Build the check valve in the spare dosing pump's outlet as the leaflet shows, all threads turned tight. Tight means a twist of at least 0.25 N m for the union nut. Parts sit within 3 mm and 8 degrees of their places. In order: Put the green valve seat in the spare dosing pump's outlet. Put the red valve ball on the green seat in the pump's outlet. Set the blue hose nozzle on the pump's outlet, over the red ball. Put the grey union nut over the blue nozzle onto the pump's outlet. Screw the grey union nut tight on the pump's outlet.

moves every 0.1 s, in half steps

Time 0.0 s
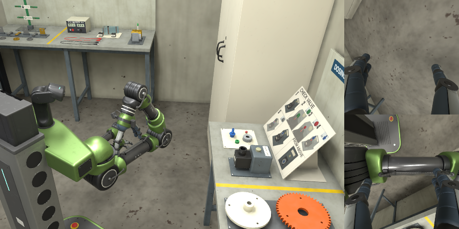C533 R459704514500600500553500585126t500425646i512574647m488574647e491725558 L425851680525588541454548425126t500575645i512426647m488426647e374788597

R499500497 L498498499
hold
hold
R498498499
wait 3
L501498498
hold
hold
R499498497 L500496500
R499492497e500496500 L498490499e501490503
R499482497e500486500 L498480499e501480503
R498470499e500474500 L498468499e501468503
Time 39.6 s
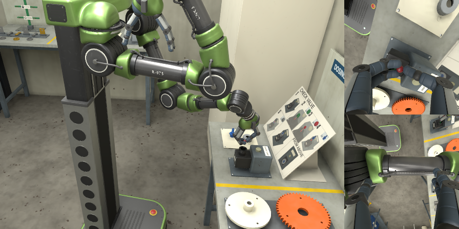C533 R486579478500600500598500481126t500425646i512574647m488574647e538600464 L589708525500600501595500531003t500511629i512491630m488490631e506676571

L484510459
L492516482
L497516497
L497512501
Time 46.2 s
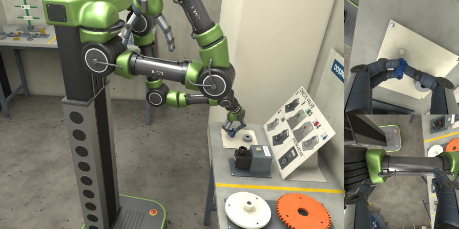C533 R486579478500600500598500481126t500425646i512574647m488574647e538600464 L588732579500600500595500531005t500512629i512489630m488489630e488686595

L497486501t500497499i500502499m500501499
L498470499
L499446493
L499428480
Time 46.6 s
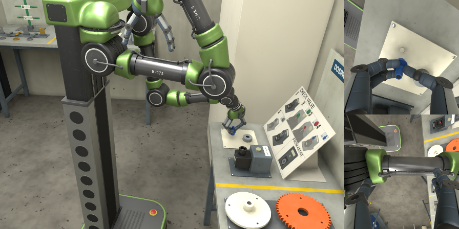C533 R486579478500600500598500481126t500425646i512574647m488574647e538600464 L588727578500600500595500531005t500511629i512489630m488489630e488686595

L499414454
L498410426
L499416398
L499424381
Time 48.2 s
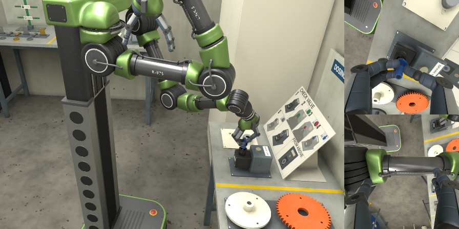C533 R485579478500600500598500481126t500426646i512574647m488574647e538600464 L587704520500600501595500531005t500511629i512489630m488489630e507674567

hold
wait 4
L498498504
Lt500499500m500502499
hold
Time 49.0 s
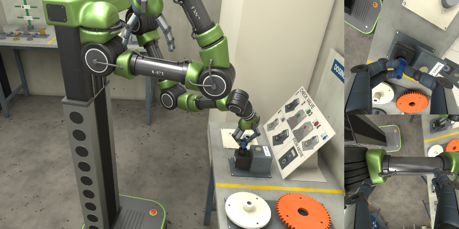C533 R485579478500600500598500481126t500425646i512574647m488574647e538600464 L587703520500600500595500531005t500511629i512489630m488489630e507674567

hold
hold
L499502502498500506500
L499504502497500512500
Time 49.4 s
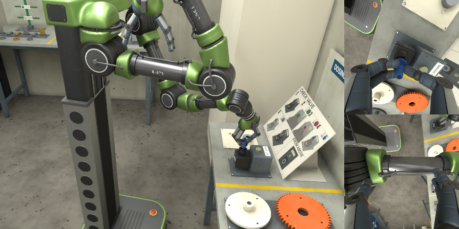C533 R485579478500600500598500481126t500425646i512574647m488574647e538600464 L587704520500600500595500531005t500511630i512489630m488489630e507674567

L500508504
L498510504
L498512504498500504500
L497514501
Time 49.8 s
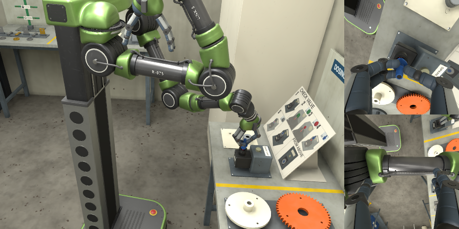C533 R486579478500600500598500481126t500425646i512574647m488574647e538600464 L588705520495600499595505531005t500511630i512489630m488489630e509673567

L497514501
L497514501
L497512501
L499512502
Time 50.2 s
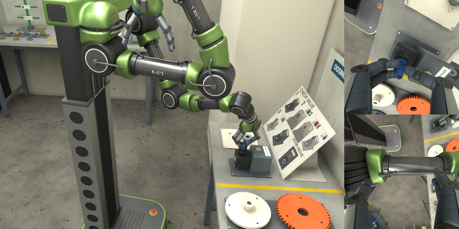C533 R485579478500600500598500481126t500426646i512574647m488574647e538600464 L587708520494600499595506531005t500511630i512489630m488489630e509673568

L499510502
L498510504
L497506503
hold
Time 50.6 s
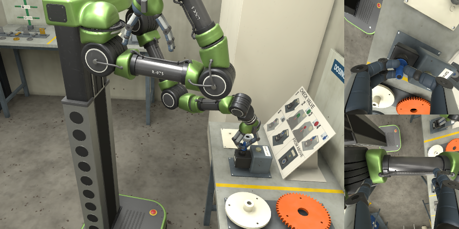C533 R486579478500600500598500481126t500426646i512574647m488574647e538600464 L587709520494600499595506531005t500511630i512489630m488489630e508674568

hold
hold
hold
Li500501500
Lt500500501i500501500m500501500
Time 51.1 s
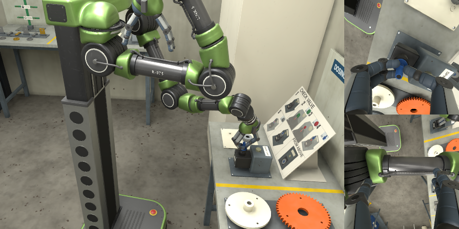C533 R485579478500600500598500481126t500425646i512574647m488574647e538600464 L587709520494600499595506531005t500511629i512489631m488489630e508674568

L499500502500498500500t500502500i500498500m500498500
L499498502t500503500i500497500m500497500
L499488502500500500500t500505500i500496500m500495500
L497476501t500510500i500491500m500491500
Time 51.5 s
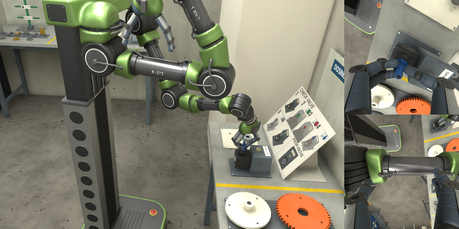C533 R485579478500600500598500481126t500425646i512574647m488574647e538600464 L587709520494600499595506531011t500514629i512486631m488486630e508674568

L497454501t500517500i500484500m500484500
L500440506t500521506i500479507m500479507
L508440529501494498500i500484506m500484506
L517450559501488498500i500491504
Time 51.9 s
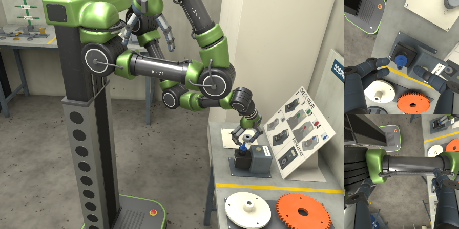C533 R485579478500600500598500481126t500426646i512574647m488574647e538600464 L588702521495600499595505531051t500535634i512466636m488466636e510673567

L528474589501480498500
L535496610501478498500
L537516621502476496500
L538528624502476496500
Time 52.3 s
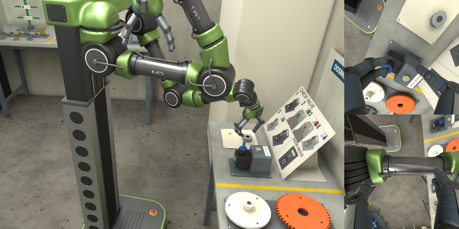C533 R486579478500600500598500481126t500425646i512574647m488574647e538600464 L593699536496600499591504542057t500537636i512464637m488464636e511674573

L539538622502474496500
L537546619502474496500
L536554617502474496500
L534562611503474497500
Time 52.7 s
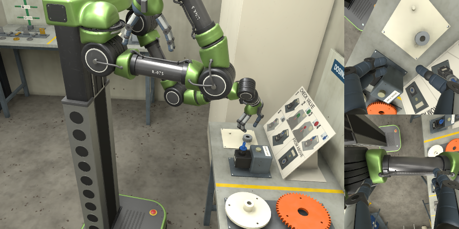C533 R486579478500600500598500481126t500426646i512574647m488574647e538600464 L600706555498600499584502554057t500537636i512464637m488464636e511676580

L531572604503476497500
L527580591502476496500
L519580569502480496500
L511574546502482496500
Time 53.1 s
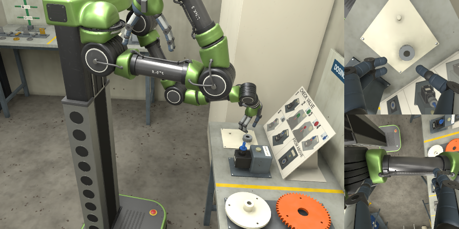C533 R486579478500600500598500481126t500426646i512574647m488574647e538600464 L605718569499600500576501565057t500537636i512464637m488464636e511678586

L505560524
L502544512
L498526504
hold
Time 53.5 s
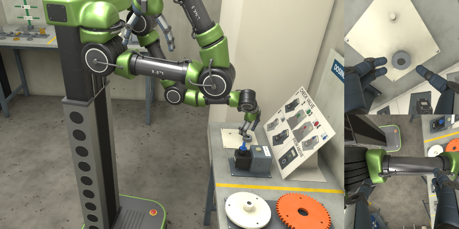C533 R486579478500600500598500481126t500426646i512574647m488574647e538600464 L606727572500600500573500568057t500537636i512464637m488464636e510678587

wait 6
L498498499
hold
hold
L500510500
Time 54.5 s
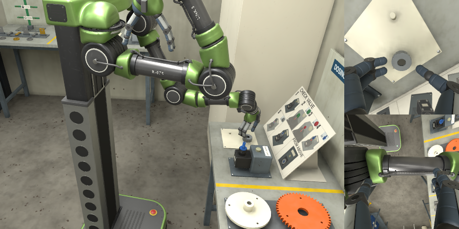C533 R486579478500600500598500481126t500426646i512574647m488574647e538600464 L606727572500600500573500568057t500537636i512464637m488464636e510678586

L500522500
L500534500
L500538500
L500534500
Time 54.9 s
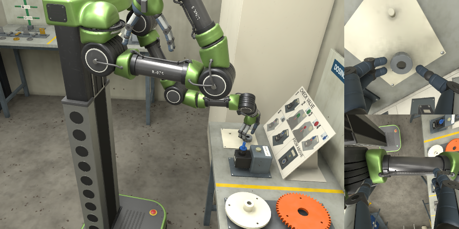C533 R486579478500600500598500481126t500426646i512574647m488574647e538600464 L606732572500600500573500568057t500537636i512464637m488464636e510678586

L497526501
hold
hold
L497502501
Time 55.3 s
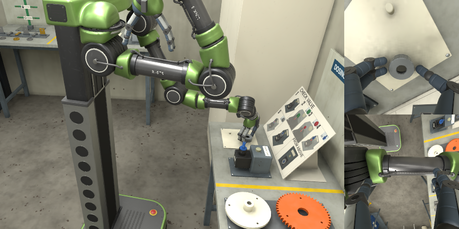C533 R486579478500600500598500481126t500426646i512574647m488574647e538600464 L606735572500600500573500568057t500537636i512464637m488464636e510678586

hold
hold
hold
Lt500496494i500504494m500504494
Lt500495494i500505494m500505494
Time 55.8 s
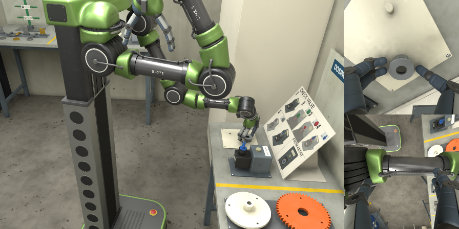C533 R486579478500600500598500481126t500426646i512574647m488574647e538600464 L606735572500600500573500568054t500536634i512465635m488465635e510678586

Lt500495495i500505495m500505495
Lt500495498i500505498m500505498
Lm500504500
Lt500495500i500505500m500505500
Lt500499500i500501500m500501500
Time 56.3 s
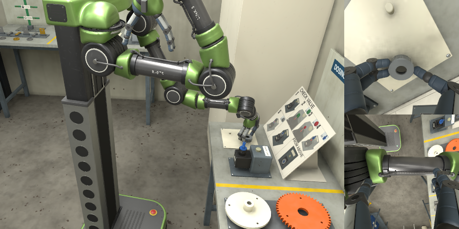C533 R486579478500600500598500481126t500426646i512574647m488574647e538600464 L606735572500600500573500568042t500530630i512471631m488471631e510678586

Lt500496498i500502499m500502499
Lt500493496i500504498m500504498
Lt500492496i500505498m500505498
L497496501i500506498m500506498
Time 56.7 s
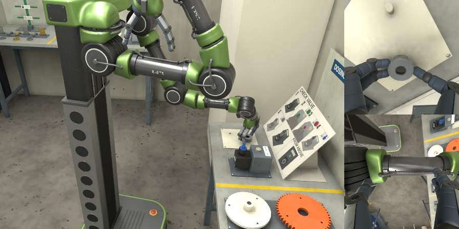C533 R486579478500600500598500481126t500426646i512574647m488574647e538600464 L606735572500600500573500568040t500529628i512471630m488471630e510678586

L497490501t500493498
L498480499
L499464497500498500500t500494498
L496444494500496500500
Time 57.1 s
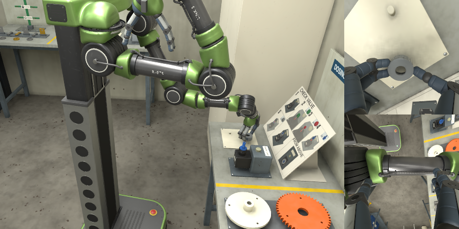C533 R486579478500600500598500481126t500426646i512574647m488574647e538600464 L606732572500600500573500569040t500529628i512471630m488471630e510678586

L492420482500494500500
L486402466500492500500
L479394446500492500500
L471396428500492500500
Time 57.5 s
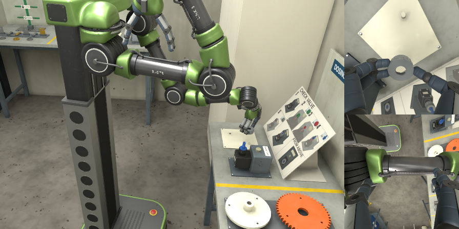C533 R486579478500600500598500481126t500426646i512574647m488574647e538600464 L604717566500600500570499571040t500529628i512471630m488471630e511677584

L467406413500492500500
L463416400500490500500
L460428393499490502500
L458436387499490502500
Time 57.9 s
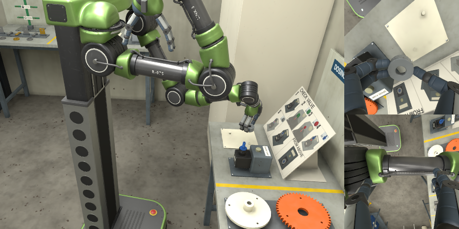C533 R486579478500600500598500481126t500426646i512574647m488574647e538600464 L598704550501600500566499575040t500529628i512471630m488471630e513675577

L455446382499490502500
L454454380500492500500
L454466380500492500500
L456476387498492499500
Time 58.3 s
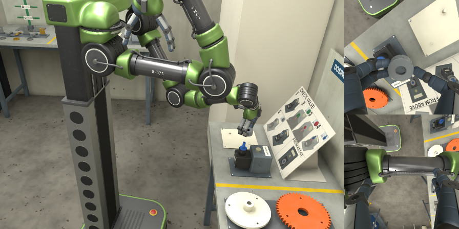C533 R486579478500600500598500481126t500426646i512574647m488574647e538600464 L591698531501600501563499578040t500529628i512471630m488471630e514671567

L463492407498492499500
L471504430
L483508458
L491506481499498502500
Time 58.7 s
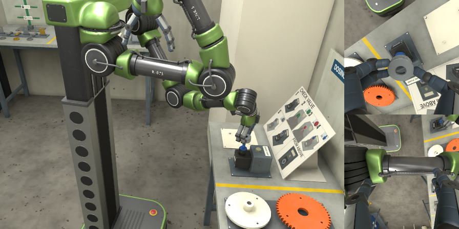C533 R485579478500600500598500481126t500425646i512574647m488574647e538600464 L587698520501600500560499580040t500529628i512471630m488471630e513668561

hold
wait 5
L498498504
hold
hold
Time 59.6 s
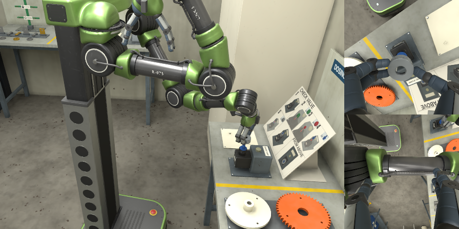C533 R485579478500600500598500481126t500425646i512574647m488574647e538600464 L587698520500600500560500580040t500529628i512471630m488471630e514667560

L498502506501500503500
L498508506501500507500
L498518506
L498526504
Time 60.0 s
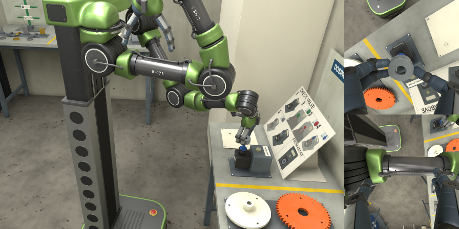C533 R485579478500600500598500482126t500425646i512574647m488574647e538600464 L587700520497600501560501580040t500529628i512471630m488471630e514667560

L497534503
L497536503
L497536503t500494499m500507497
L497534503
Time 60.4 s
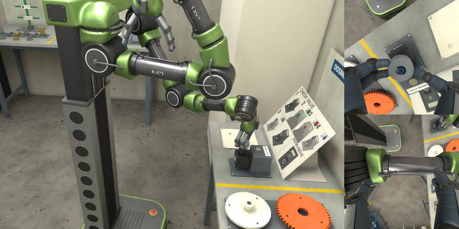C533 R485579478500600500598500482126t500425646i512574647m488574647e538600464 L587706520497600501560501580040t500529629i512472630m488472630e514668561

L499528502
L499522502
L499516502
L497510503500506500500
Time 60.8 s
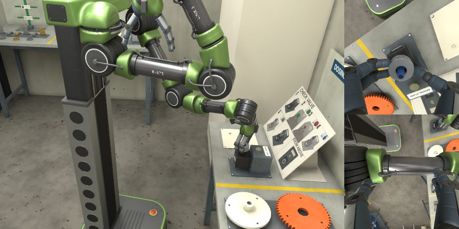C533 R486579478500600500598500482126t500425646i512574647m488574647e538600464 L587710520497600501560501580040t500529629i512472630m488472630e513668561

L497504501500540500500
L499502502500576500500
L499500502500606500500
L499500502500620500500
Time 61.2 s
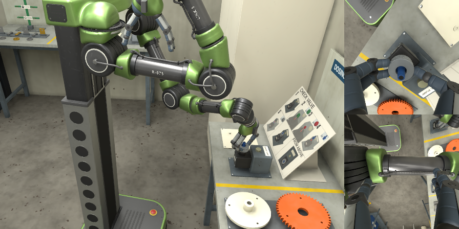C533 R485579478500600500598500482126t500425646i512574647m488574647e538600464 L587710520497600502586502551040t500529629i512472630m488472630e510671564

L499500502498626499500
L499500502498620499500
L499498502499588497500
L499498502499550497500
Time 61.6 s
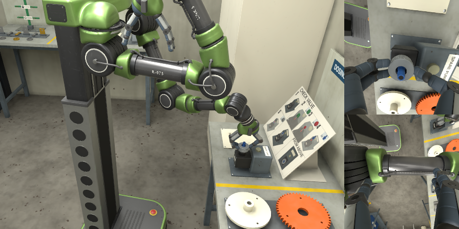C533 R485579478500600500598500482126t500425646i512574647m488574647e538600464 L587710520499600504600502494040t500529629i512472630m488472630e505676571

hold
Lm500505499
hold
hold
L498494504496500498500t500495498i500504499m500504499
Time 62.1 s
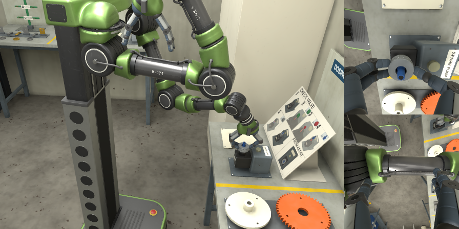C533 R485579478500600500598500482126t500425646i512574647m488574647e538600464 L587710520499600503599501489040t500529629i512472630m488472630e504677572

L498488504493500497500t500498500i500502500m500502500
L498482504t500501500i500499500m500499500
L498478504t500502500i500498500m500498500
L498478504t500503500i500497501m500497501
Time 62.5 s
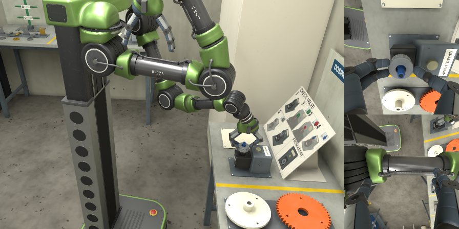C533 R486579478500600500598500482126t500425646i512574647m488574647e538600464 L587708520501600500599500489043t500531630i512470631m488470631e504678573

L497484501t500504502i500496503m500496503
Lt500512512i500488513m500489513
Lt500517515i500486514m500486514
Lt500514511i500483511m500484511
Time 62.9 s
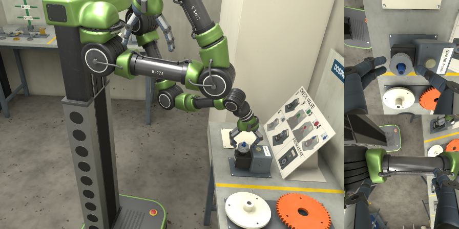C533 R485579478500600500598500482126t500425646i512574647m488574647e538600464 L587706520500600500599500489067t500543640i512459642m488459642e504677573

Lt500511505
hold
Lt500503501m500498500
L493500501
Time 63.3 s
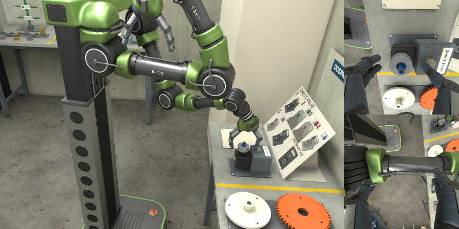C533 R485579478500600500598500482126t500425646i512574647m488574647e538600464 L587706520501600500599499489087t500553645i512448647m488449647e504677572

L468500489499494502500
L439500475499486502500
L424500464499480502500
L421500461500478500500
